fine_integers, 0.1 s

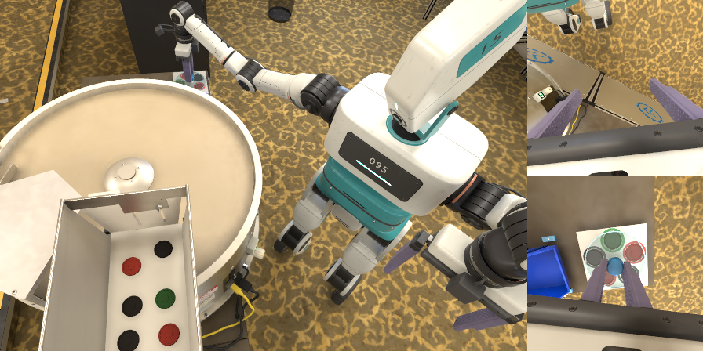R 73 -792 50, 0 0 -100, -79 -61 0, 30. L 368 210 399, 0 0 -100, 0 100 0, 128. Base. Camera 695 54 975, -45 -30 -84, -67 74 9
7282,-79232,5015,28222,-13789,12,2977,36819,20954,39873,-10,-31413,13,12800,0,0,0

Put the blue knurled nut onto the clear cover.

7279,-79245,4825,28248,-13755,7,3842,36838,20904,39864,-9,-31412,5,12800,-17,2,1
